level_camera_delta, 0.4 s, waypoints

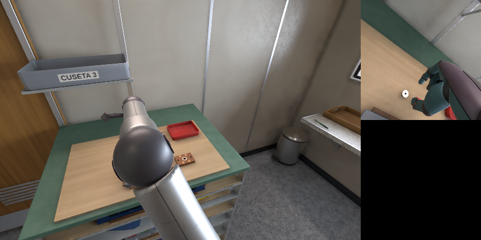R -217 505 640, 0 100 0, -34 0 94, 20, tips 15 22 124, 15 71 125, 6 43 74, -10 41 66, -21 39 60. Base. Camera 625, 0 55 84, 100 0 0

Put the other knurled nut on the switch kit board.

R510452413500500500499t500499500i500500500m500500500r500500500l500500500 B500500500
